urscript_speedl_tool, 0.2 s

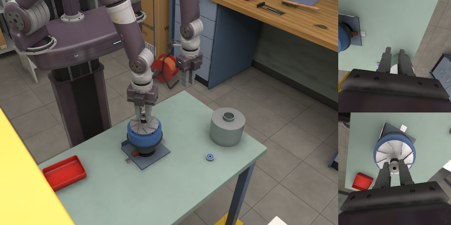R -79 699 778, 0 100 -1, 97 0 -22, 24. L 84 675 955, 0 100 0, 77 0 64, 21. Base. Camera 886, 1 66 75, 100 -2 0

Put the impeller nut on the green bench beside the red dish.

speedl(in_tool([-0.002, 0.001, -0.001, 0.00, 0.00, -2.11]), a=5) # right
rq_move(255) # right
speedl(in_tool([0.001, -0.001, -0.001, 0.00, 0.00, 0.00]), a=5) # left
rq_move(199) # left
set_base([0.000, 0.000, 0.00])
